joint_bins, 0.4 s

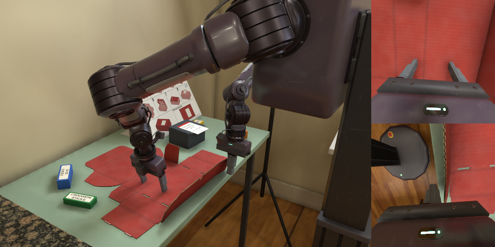R joints 65 46 -118 111 -44 -28 54, 291 -153 30, 0 11 -99, 100 0 0, 0. L joints 62 24 -102 72 -49 -7 44, 466 59 17, 0 -26 -97, -100 -1 0, 80. Torso joints 849. Base. Camera -167 759 632, 54 -75 -39, -81 -59 1

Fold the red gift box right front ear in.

128 130 127 127 128 128 126 1 128 128 128 128 128 128 128 185 128 128 128 128
